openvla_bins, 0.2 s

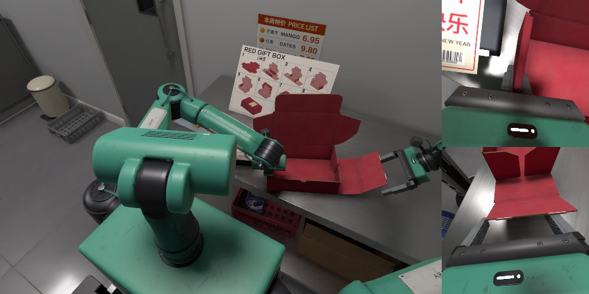R 537 100 902, -68 42 60, 10 -76 65, 110. L 180 80 1006, 17 29 94, 98 4 -19, 9. Base. Camera 828, -5 -69 -73

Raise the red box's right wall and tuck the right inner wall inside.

111 121 119 153 115 104 255 129 131 132 129 124 133 16 128 128 128
